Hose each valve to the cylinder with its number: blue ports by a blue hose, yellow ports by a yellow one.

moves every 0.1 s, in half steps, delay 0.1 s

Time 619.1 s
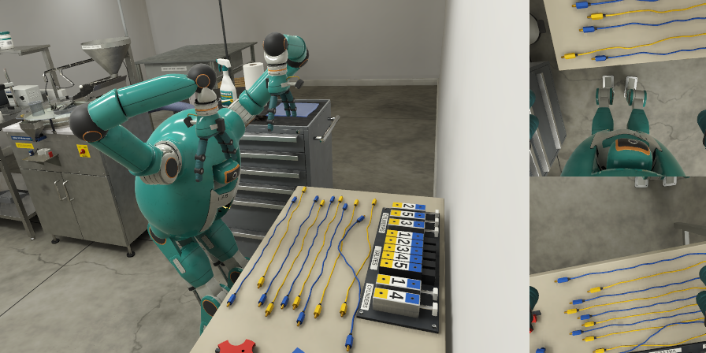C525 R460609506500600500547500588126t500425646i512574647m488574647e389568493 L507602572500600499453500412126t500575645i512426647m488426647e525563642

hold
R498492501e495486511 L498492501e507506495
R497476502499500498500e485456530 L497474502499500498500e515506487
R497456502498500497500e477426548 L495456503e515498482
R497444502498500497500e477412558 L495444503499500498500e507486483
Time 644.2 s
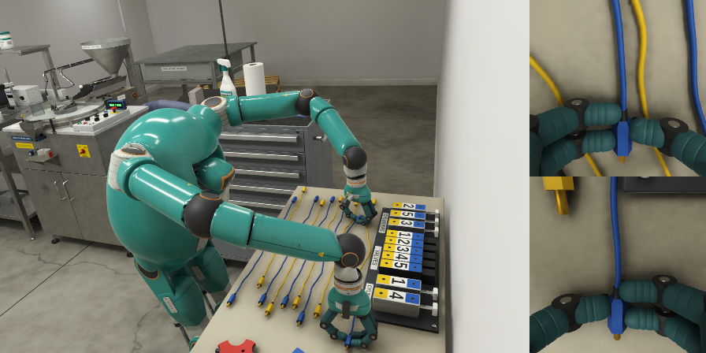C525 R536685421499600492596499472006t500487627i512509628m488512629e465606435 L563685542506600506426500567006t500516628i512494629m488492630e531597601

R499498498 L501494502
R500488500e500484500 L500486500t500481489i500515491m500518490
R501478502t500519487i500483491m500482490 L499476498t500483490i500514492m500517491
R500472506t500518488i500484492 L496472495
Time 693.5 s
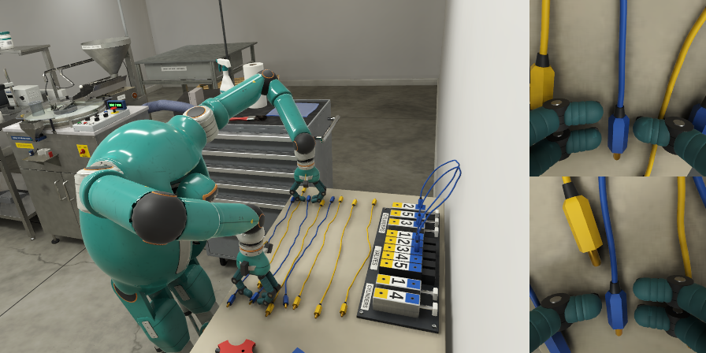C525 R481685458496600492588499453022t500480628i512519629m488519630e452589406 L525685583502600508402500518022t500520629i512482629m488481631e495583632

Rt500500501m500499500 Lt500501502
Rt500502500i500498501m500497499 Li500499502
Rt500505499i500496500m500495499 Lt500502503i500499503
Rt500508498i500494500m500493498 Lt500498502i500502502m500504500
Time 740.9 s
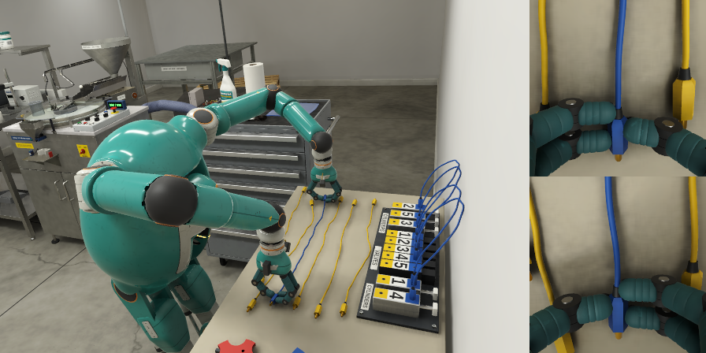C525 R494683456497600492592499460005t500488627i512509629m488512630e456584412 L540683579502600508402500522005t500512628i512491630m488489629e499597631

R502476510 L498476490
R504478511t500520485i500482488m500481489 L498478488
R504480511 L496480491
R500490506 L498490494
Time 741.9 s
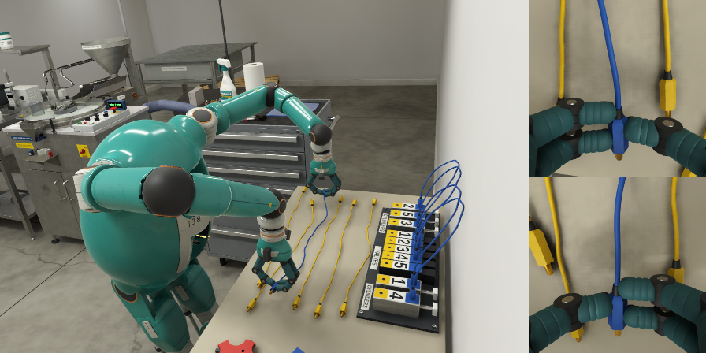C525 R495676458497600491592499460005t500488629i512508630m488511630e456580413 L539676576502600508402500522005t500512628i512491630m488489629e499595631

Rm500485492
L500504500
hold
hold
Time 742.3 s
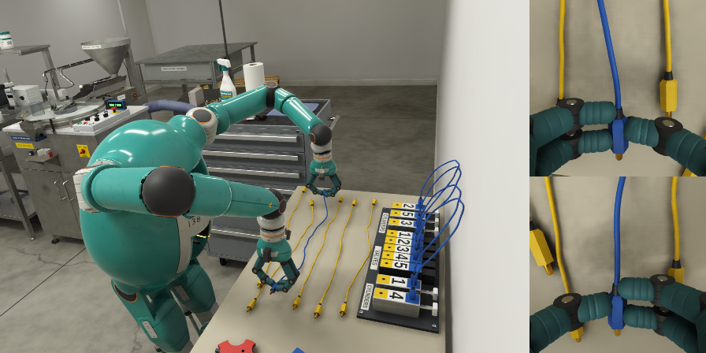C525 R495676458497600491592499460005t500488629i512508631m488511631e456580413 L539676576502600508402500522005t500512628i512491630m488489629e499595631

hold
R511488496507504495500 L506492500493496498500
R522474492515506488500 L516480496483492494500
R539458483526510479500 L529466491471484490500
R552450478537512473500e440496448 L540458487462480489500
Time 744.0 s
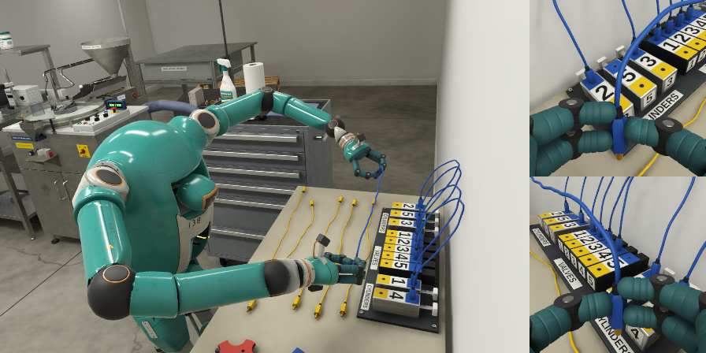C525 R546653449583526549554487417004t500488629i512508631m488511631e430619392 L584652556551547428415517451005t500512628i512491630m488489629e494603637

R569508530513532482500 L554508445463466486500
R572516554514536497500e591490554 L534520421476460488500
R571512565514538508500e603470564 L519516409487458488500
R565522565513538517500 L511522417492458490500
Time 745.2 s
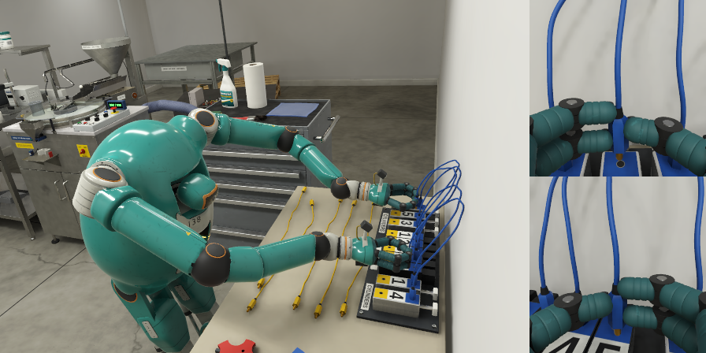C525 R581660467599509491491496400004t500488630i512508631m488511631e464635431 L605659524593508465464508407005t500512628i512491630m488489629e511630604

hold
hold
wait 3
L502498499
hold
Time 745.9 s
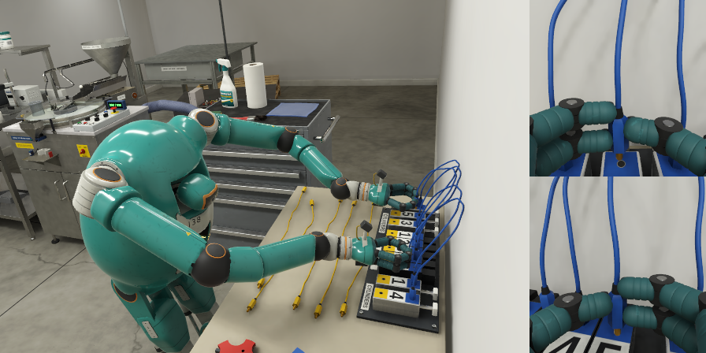C525 R581660467599509491491496400004t500488630i512508631m488511631e464635431 L605660525593508465464508407005t500512628i512491630m488489629e511631604

L500498500
hold
hold
R506502500499500498500 L502508499
R513506500 L505516496
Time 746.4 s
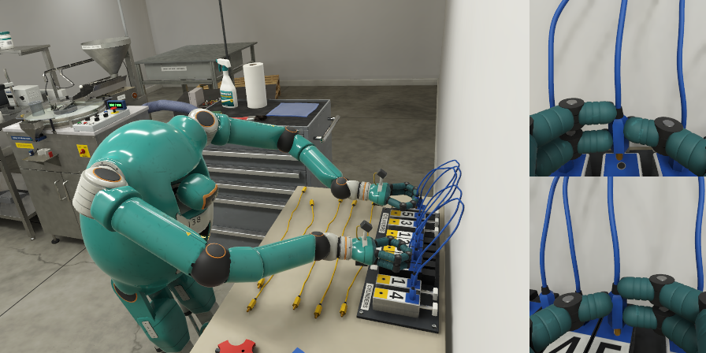C525 R581660467599509491491496400004t500488630i512508631m488511631e464635431 L605659524593508465464508407005t500512628i512491630m488489629e511631604

R513510500499498496500 L505520496
R511506500 L505518496
R506504500499500498500 L503512497
hold
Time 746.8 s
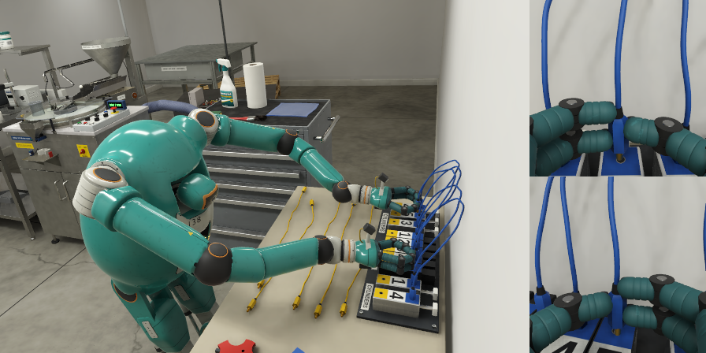C525 R584662467599507492492496400004t500488630i512508631m488511631e465636433 L606663524593508465464508407005t500512628i512491630m488489629e511633602

hold
hold
R504504500 L502504499499500498500
R506506500 L504506500
R506506500 L504508499499500498500
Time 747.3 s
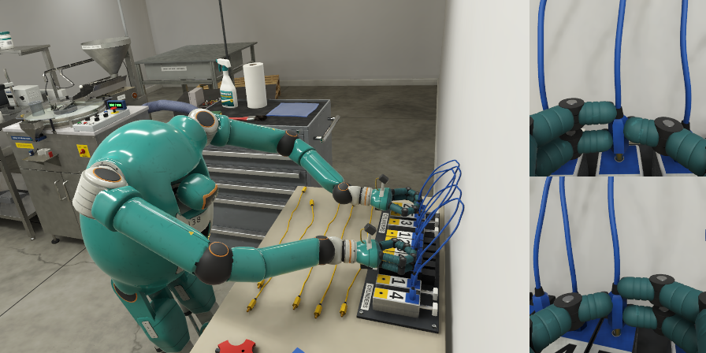C525 R584662467599506492492496400004t500488630i512508631m488511631e465636434 L606663524593507465464508407005t500512628i512491630m488489629e511634601

R504506500 L504506499
R504508500 L504508499
R502508499 L502506499
R500508500 L500508500
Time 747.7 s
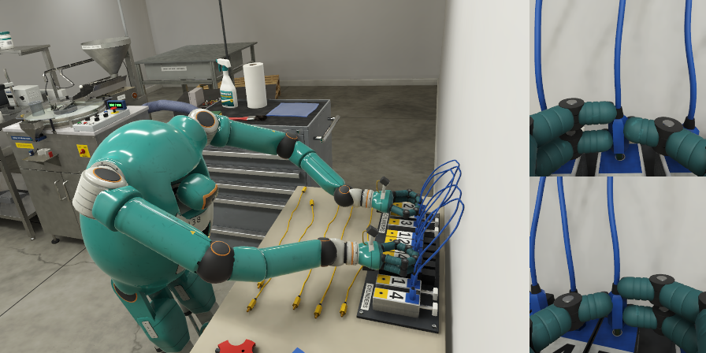C525 R585664467599506492492496400004t500488630i512508632m488511631e465637436 L607665523593506465464508407005t500513628i512491630m488490629e510635600

R500510500 L500510500
R500510500500500500500t500519486i500484489m500483490 Lt500479485i500518489m500519489
Rt500521484i500482487m500482488 L500508500
Rt500522482i500480486m500480487
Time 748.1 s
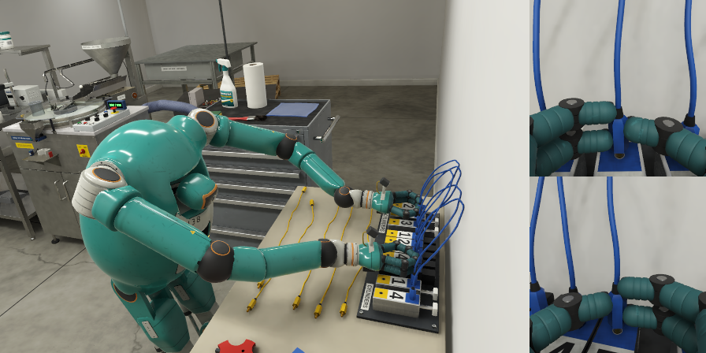C525 R585664467599506492492496400004t500488630i512508632m488511631e465637437 L607665523593506465464508407005t500513628i512491630m488490630e510636599

hold
L500508500
R500512500 L500512500
R500516500 L500516500
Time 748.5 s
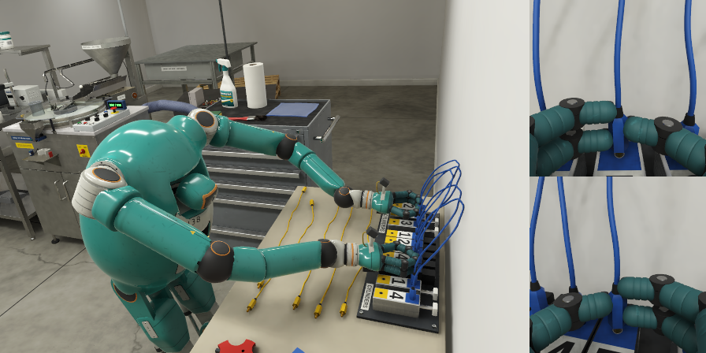C525 R585664467599506492492496400004t500488630i512508632m488511631e465637437 L607666523593506465464508407005t500512629i512491631m488490630e510636599

R500518500 L500520500
R499522498 L500522500
R499526498 L500526500
R499530498 L501530502
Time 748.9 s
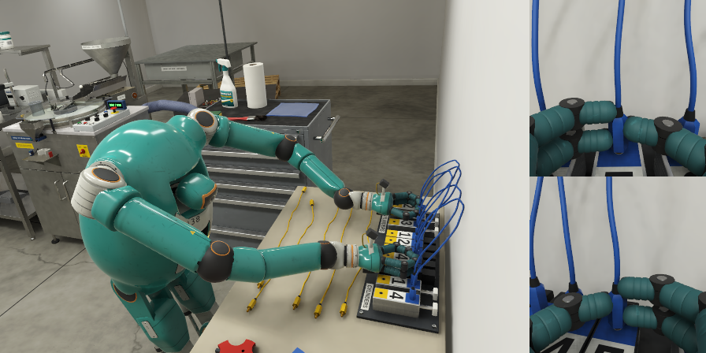C525 R585665467600505492492496400004t500488630i512508632m488511631e465638438 L607667523594505465465508407005t500512629i512491631m488489630e510637598

R500534500 L501534502
R500530500 L500538500
Lt500479484i500519487m500520488
hold
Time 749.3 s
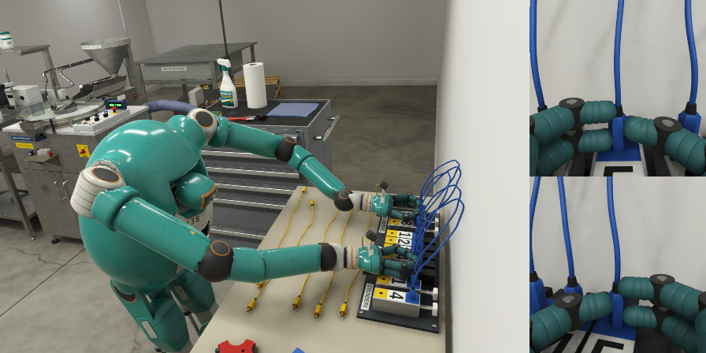C525 R585666467600505491491496400004t500488630i512508632m488511631e465639439 L607668523594505465465508407005t500512629i512491631m488489630e509638597

R500524500 L501524502
R500518500 L501518502
R500512500 L501510502
R500506500 L500506500
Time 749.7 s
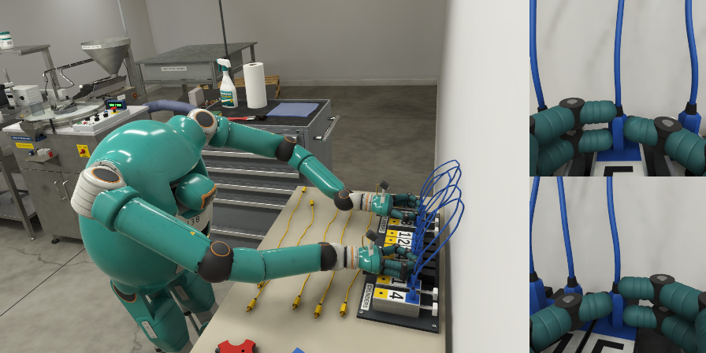C525 R585666467599505491492496400004t500488630i512508632m488511631e465639439 L607668523593505465465508407005t500512629i512491631m488490630e510638598

L500504500
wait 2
Rt500520484i500482487m500482488 Lt500481486i500517489m500518490
Rt500510492i500493493m500492494 Lt500491493i500507494m500508495
Rt500497498i500506498m500504498 Lt500503499i500494498m500496499
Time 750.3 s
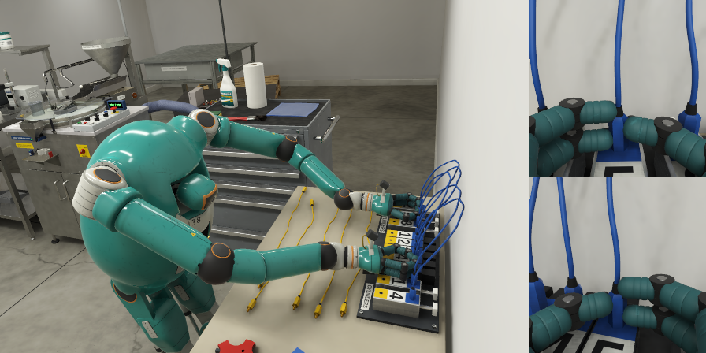C525 R585666467599506492492496400004t500488630i512508632m488511631e465639438 L607668523593506465464508407005t500512629i512491631m488490631e510637599

Rt500492500i500511499m500509499 Lt500508501i500490500m500491500
Rt500491501i500512500m500509500 Lt500509501i500489500m500490500
Rt500492501 Lt500508501
Rt500497500i500503500m500503500 Lt500503500i500497500m500497500
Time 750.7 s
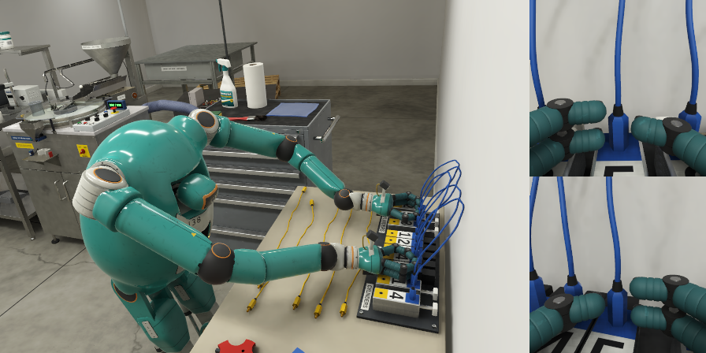C525 R585667467599506492492496400020t500481630i512518631m488518630e465639438 L607668523593506465464508407020t500519629i512482630m488482630e510637599

hold
R489502500t500501500 L493504503m500500501e500494506
R473500502 L478502508e496490518
R453490500500498506500 L461490517504502505500
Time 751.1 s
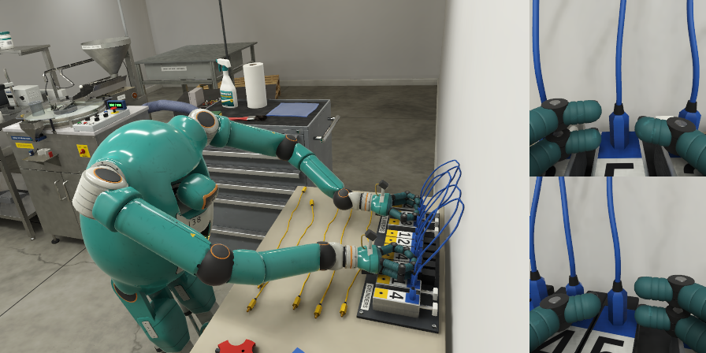C525 R584666467599506491492496400023t500479629i512520631m488520630e464639437 L606668524593506465464508407024t500521629i512480630m488481630e510637600

R434476499502496512500e473474423 L443476526509504512500t500499500
R422470485500482511500 L442472534515516511500
R416476459494460500500 L457478544524534506500
R419484443488446496500 L471484549530544501500
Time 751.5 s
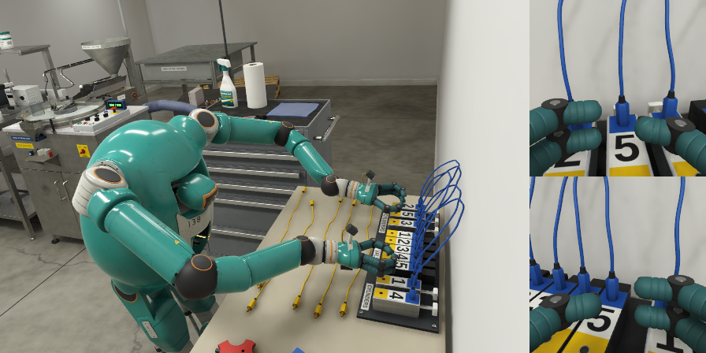C525 R571661466599512498498496400023t500480629i512520630m488520630e458634421 L596663529591513460459511410023t500521629i512480630m488481631e508628612

R421488442481440501500 L476488550534548500500
R426488451476442509500 L476488550536548504500
R430492456471446515500 L476486550538548505500
R436494460470448522500 L474486550539546507500
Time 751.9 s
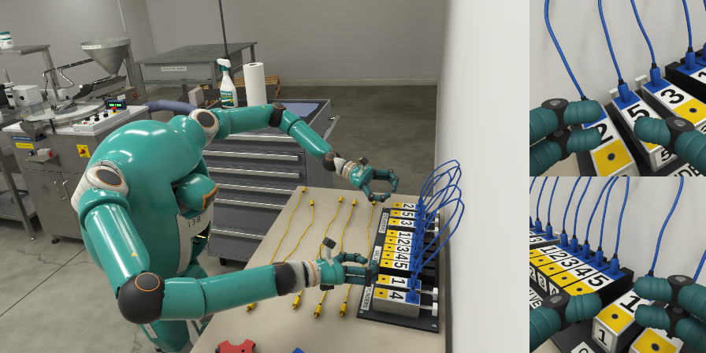C525 R552657455590517539542481411023t500480629i512520630m488520630e438627399 L589659541570530435429532438023t500520629i512481630m488481631e502614627

R440500465467452527500 L470492552540542511500e479456525
R446500471467456532500 L469494548542540514500
R450504476467460536500 L469498548544538515500
R454510481466464541500 L466504545545536517500
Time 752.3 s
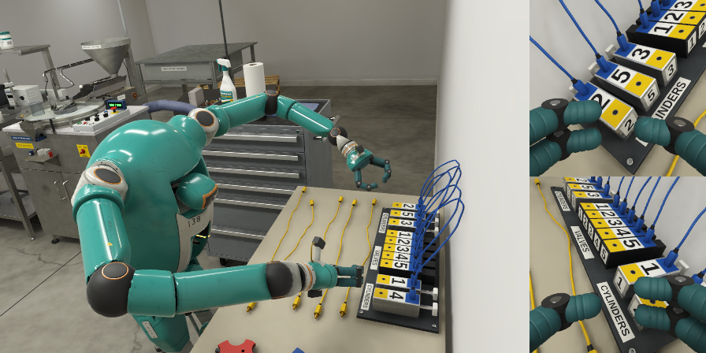C525 R538658448567546559573475437023t500480629i512520630m488520630e429615392 L582658552545555430412540474023t500520629i512481630m488481631e497603633

R456512486464470541500 L464506541546532521500
R460514491460476543500 L463512539549528522500
R466516496459482543500 L464516535550526520500
R470518500454488543500 L464522530552524519500
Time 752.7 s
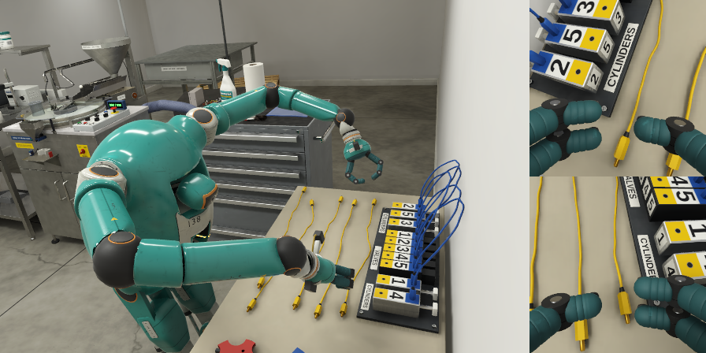C525 R528661445536577552591485460023t500480629i512520630m488520630e435601393 L574660562521582447405530508023t500520629i512481630m488481631e498596631

R472520504452492542500 L465526526552520519500
R475520507451496535500 L467528521551518517500
R479520508451500529500e560458557 L471528513550516513500
R486516507457502522500 L478522508542514510500
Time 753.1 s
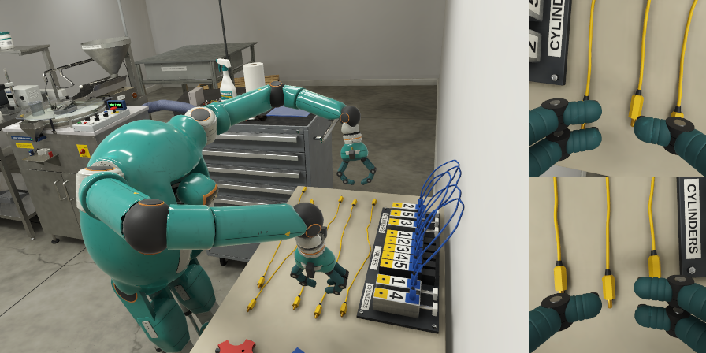C525 R522666444509597521594498467023t500480629i512520630m488520630e448591402 L566665569505598480405511531023t500520629i512481630m488481631e504593625

R491510505469502514500 L484516504530510506500
R495510504481502507500 L492512501518506504500
hold
R499502503498500501500 L498502501
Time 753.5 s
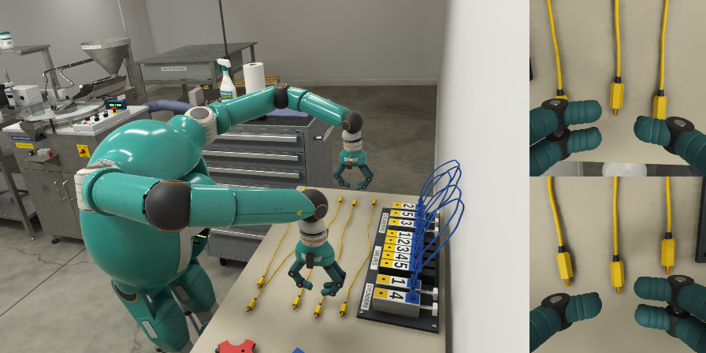C525 R520668444501600501594500466023t500480629i512520630m488520630e456586411 L564668570500600500407500538023t500520629i512481630m488481631e508594618

R498500501
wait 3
L499502498
hold
hold
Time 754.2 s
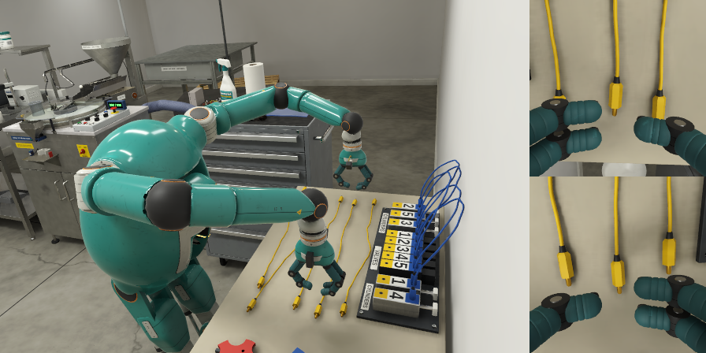C525 R520668444500600500594500466023t500480629i512520630m488520630e456585411 L563668570500600500407500538023t500520629i512481630m488481631e508594618

hold
R499502498 L499500498 B500501500
R497502493 L497500493 B500503500
R495500487 L495500487 B500506500
R494500483 L494502483 B500510500
R493500481 L492502479 B500512500
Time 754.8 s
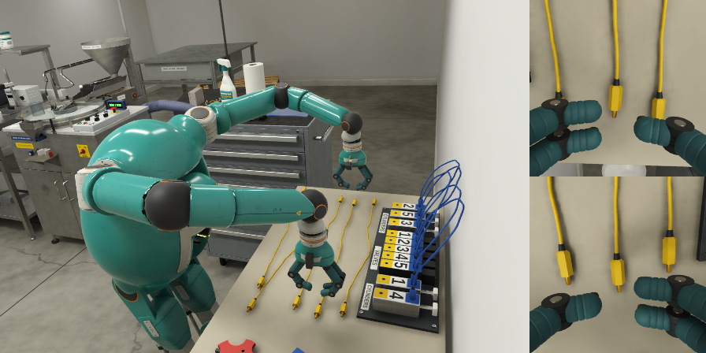C525 R520668444500600500594500466023t500480629i512520630m488520630e456586411 L563668570500600500407500538023t500520629i512481630m488481631e509594619

R492500478 L492500478 B500513500
R490500474 L491500476 B500514500
R490500474 L490500474 B500513500
R492500479 L492500478 B500512499
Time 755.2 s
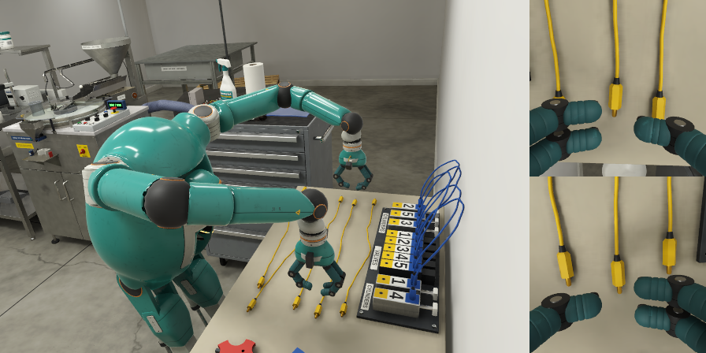C525 R520668444500600500594500466023t500480629i512520630m488520630e455586414 L563668570500600500407500538023t500520629i512481630m488481631e512594622

R494500483 L494500483 B500510500
R495502487 L495500487e505494492 B500507500
R495500493
Re501492502
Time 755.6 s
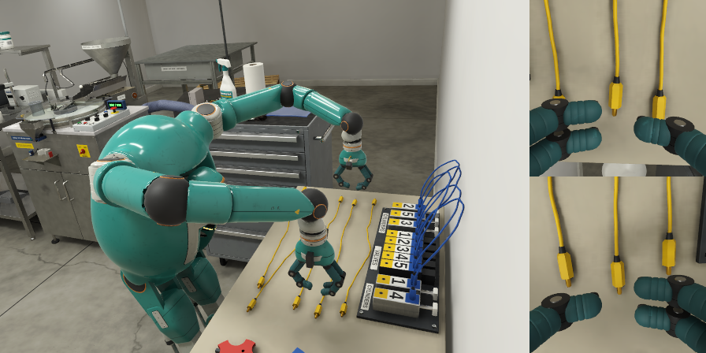C525 R520668445500600500594500466023t500480629i512520630m488520630e454586416 L563668570500600500407500538023t500520629i512481630m488481631e515594625

L499498498
hold
hold
hold
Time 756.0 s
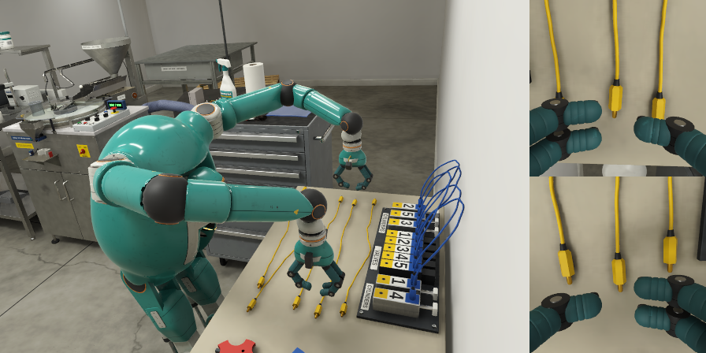C525 R519668444500600500594500466023t500480629i512520630m488520630e454585416 L563668570500600500407500538023t500520629i512481630m488481631e515593625

hold
R500502500 L500502500
R500514500496500501500 L500514500502500499500
R501530502494498502500 L501530497506502498500
R503546503491498504500 L501546497509502496500
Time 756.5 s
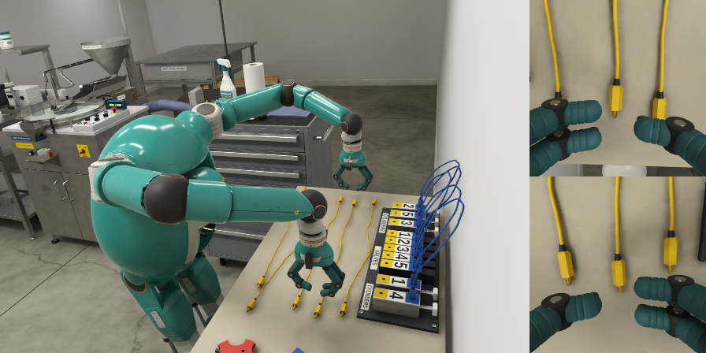C525 R519669444500600499594500466023t500480629i512520630m488520630e455585416 L563669570501600500407500538023t500520629i512481630m488481631e515594624

R503554503489498504500 L501554497511502496500
R503550503491498504500 L501548497509500496500
R503538501 L499538498
R500528500 L500528500502500499500
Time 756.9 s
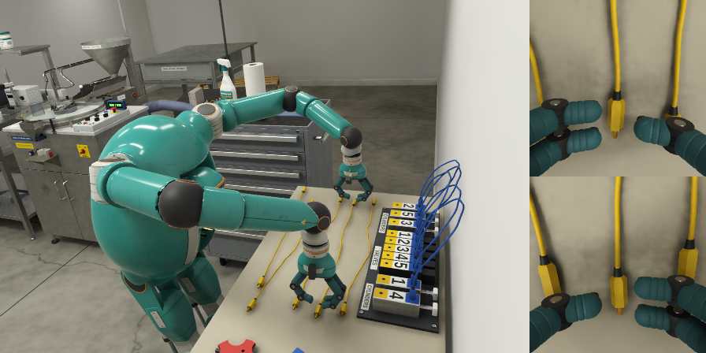C525 R520680445497600493595500468023t500480629i512520630m488520630e459591420 L564680570503600507408500539023t500520629i512481630m488481631e517598621

R497524499 L500524500
R499522498 L500520500
R500520500 L500518500
L498514501i500500501
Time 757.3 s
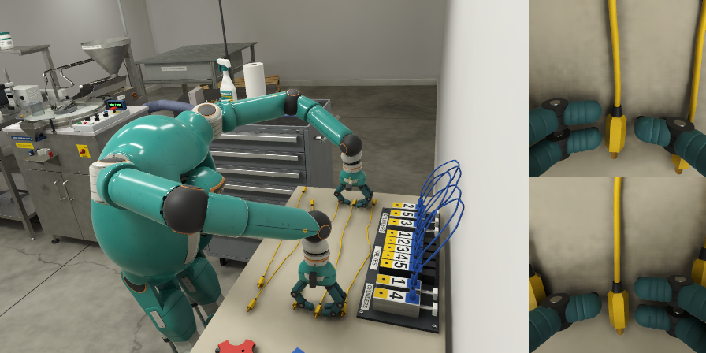C525 R520685445497600492595500468023t500480629i512519630m488520630e460594420 L564685569503600508408500539023t500520629i512481630m488481631e518601620

R498514501t500499501
Rt500501500i500499501m500498500 Lt500501502
Rt500503499i500497500m500497499 Li500499502
Rt500507498i500495499m500494498 Lt500497502i500502502m500504500
Rt500513494i500490497m500489495 Lt500496501i500503501m500505500
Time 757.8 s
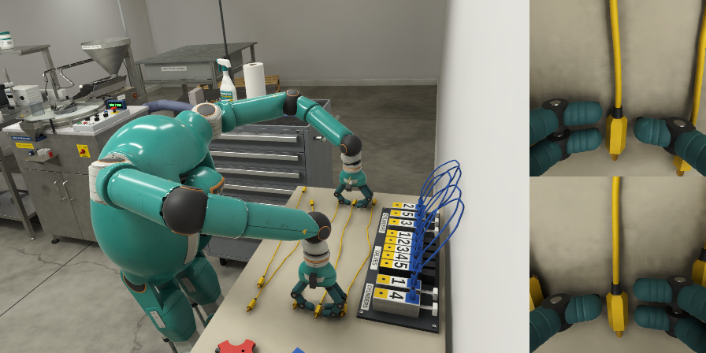C525 R520685445498600493595499468020t500481627i512518628m488518629e460594420 L564685569504600508408501539022t500520628i512481629m488481630e518601619

Rt500518490i500485494m500484492
Rt500515492 Li500503501m500505500
Rt500514492i500487496m500486494 L501512502t500498502i500503502m500504501
Rt500515492m500486494 Li500503502m500504501
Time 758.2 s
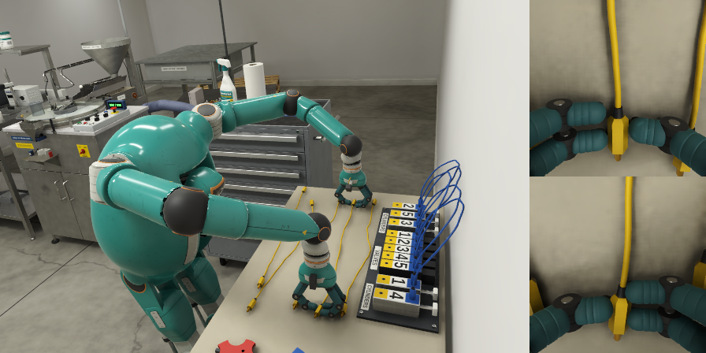C525 R520686445498600492595499468008t500488625i512513626m488513627e461594420 L564685569504600508408500539014t500516628i512484629m488486630e518601620

R498508501499500503500i500486495m500485494 Lt500503502i500503502m500499501
Rt500516491i500485494m500484493 Lt500503501i500503501
Li500504501
R497510499
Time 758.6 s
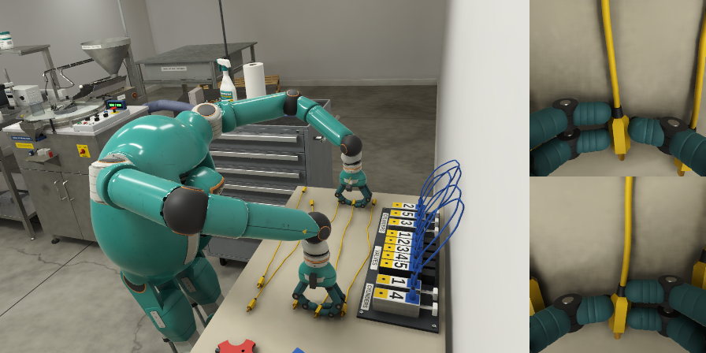C525 R520685445498600492595499467007t500489626i512513627m488513628e461594420 L564685569504600508408501539011t500516628i512487629m488488631e518601619

Li500503502
Rt500517489i500484493m500484491 Lt500493498i500503499m500506497
Lt500485492i500509495m500513493
Lt500479486i500514491m500518489
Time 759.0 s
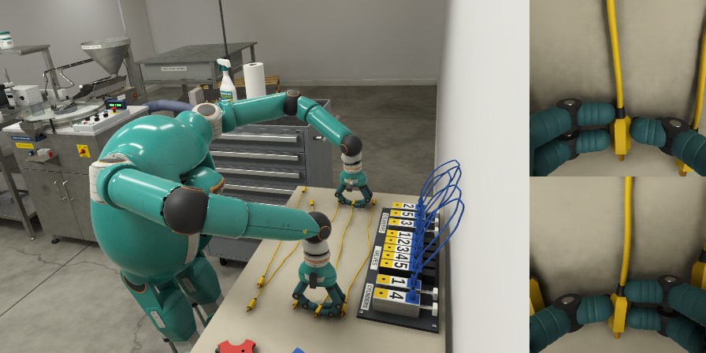C525 R520685445498600492595499468007t500488626i512512627m488513629e461594420 L564685569504600508408501539011t500517628i512490629m488487630e518601619

Lt500480488i500515492
hold
R497510499e504498505 Lm500517490
R497502499 L499502503t500481488i500516492
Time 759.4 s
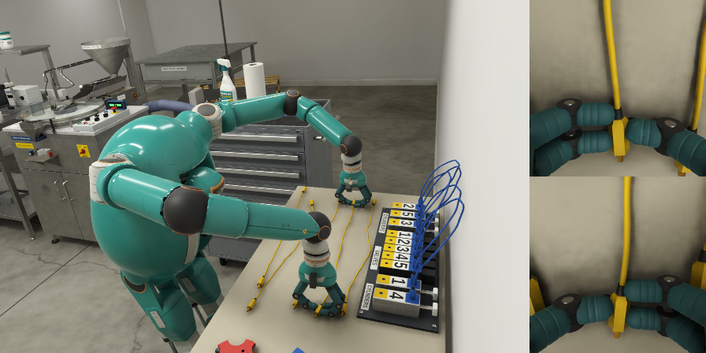C525 R520685445498600492595499468007t500488626i512512628m488513629e461594420 L564685569504600508408501539006t500513627i512490628m488489629e518602620

R498492501 L498492501
R499482503t500518489i500484492m500483491 L497482499
R500474504m500484492 L499474496t500480486i500517489m500519489
R500472506t500515491i500487493m500486494 L496472495
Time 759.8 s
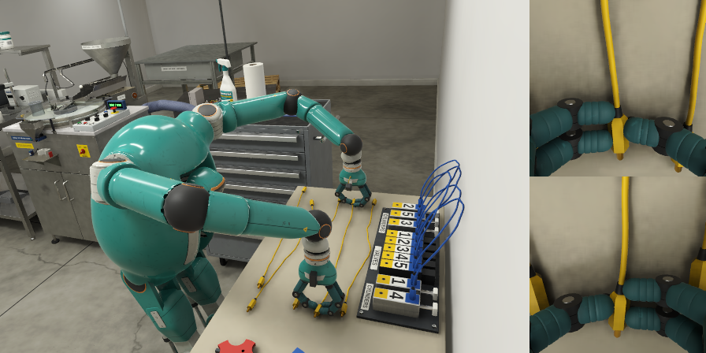C525 R520683445497600492595500468006t500489627i512512629m488512629e461592420 L564683569504600508408500539006t500512628i512490630m488490629e518601620

R504476509t500514492m500487494 L495474491t500483488i500516491m500516491
R504478511t500514491i500487493 L496476489t500485491i500513493m500514493e500482496
R504480511m500486493 L496482489
R501488508 L496490495
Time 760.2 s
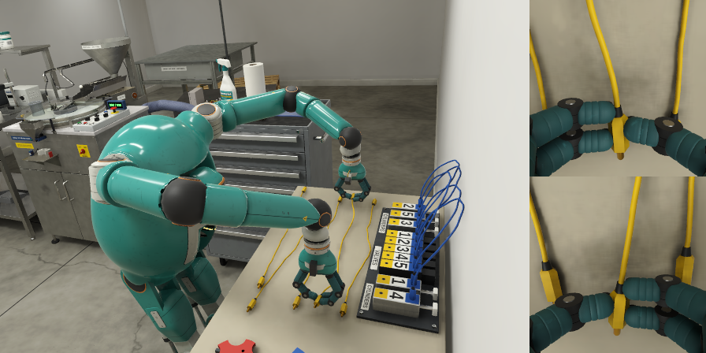C525 R521677446497600492595500468006t500489629i512512630m488512630e460589421 L563677568504600508408500539005t500513628i512490630m488490630e517597620

L497498499
hold
hold
R501494497509502495500 L502494499491498499500
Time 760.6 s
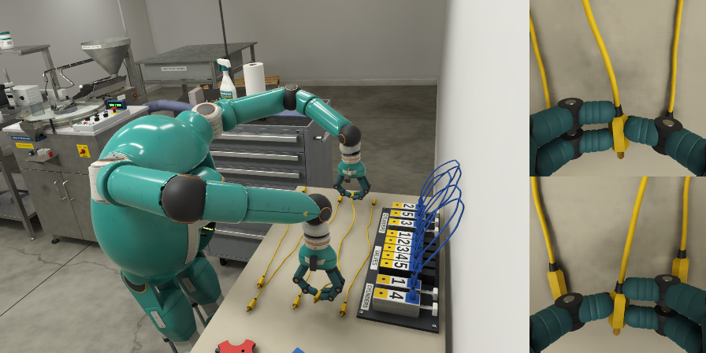C525 R521676448497600492595500468006t500489629i512511630m488512630e460588421 L562676567504600508408500539005t500513629i512490631m488490630e517596620

R502484495517506489500 L504484499482492496500
R504474492530508482500 L506470498469486492500
R507466489540512474500 L509462496460482490500
R509458484544514469500t500516489i500486492m500485492e422502442 L512456493453480488500t500483489i500515491m500515491
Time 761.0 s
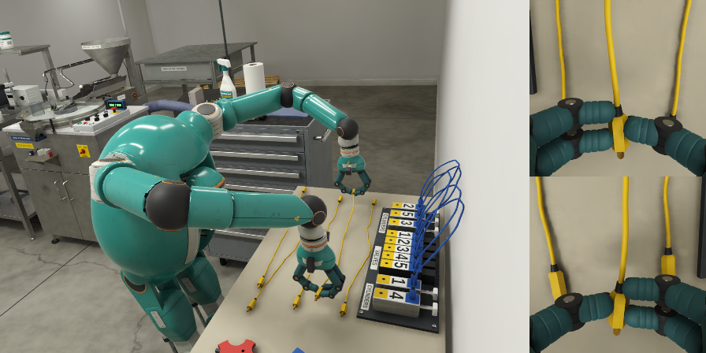C525 R522671447507599508593496463006t500489629i512511630m488512630e454588416 L564671566508599491405510531005t500513629i512490631m488490630e514595625

R509460484543516467500t500518488i500484491m500484491 L513456489451478489500
R509462484542520463500t500516489i500486492m500485492 L515458488448478487500t500482488m500516491
R508466482541522461500t500518487i500484490m500484490 L513464484448478487500t500482487i500516490m500517490
R510468481538522460500t500520485i500482489m500482489 L513466482448476487500t500480485i500518488m500519489
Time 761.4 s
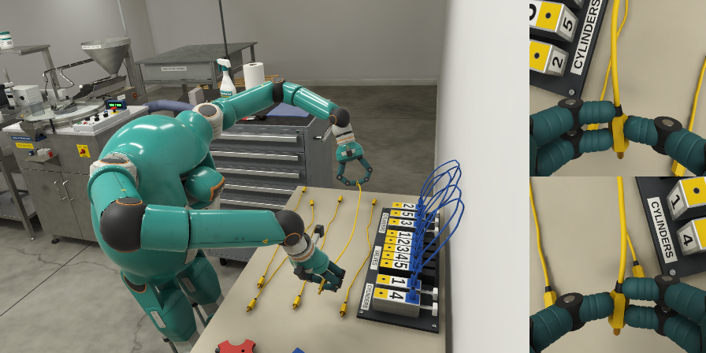C525 R524663445531589533586488450005t500489629i512511631m488512630e437590404 L566662563519591462404525511005t500512629i512490631m488490630e505593638

R512472481536526461500t500518487i500484490m500483490 L513472478449474489500
R512476481535530461500t500520485i500482489m500482489 L514478475450474491500t500479484i500519488m500520488
R512482481531532463500t500521484i500481488m500481488 L514484474450476491500
R512486481529536463500 L514486474450474491500
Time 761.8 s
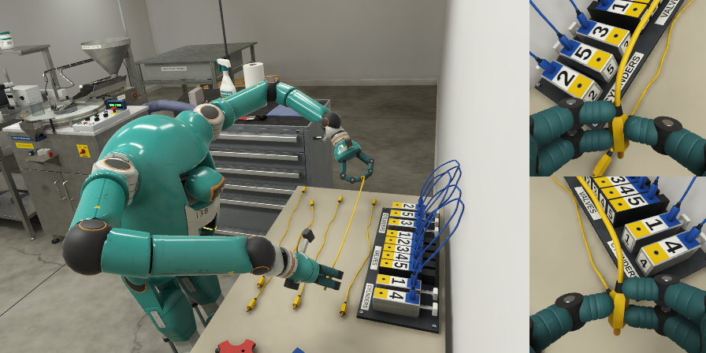C525 R528655441566560545566482428005t500489629i512511631m488512630e422596397 L570655556537565434407531479005t500512629i512490631m488490631e499594645

R514488480527538464500 L513492472450474493500
R514490482526542467500e495502498 L511494466448472494500
R517494487523544470500 L509498462451472495500e520522484
R527498498516544475500t500520485i500482488m500482489 L509500445458472497500
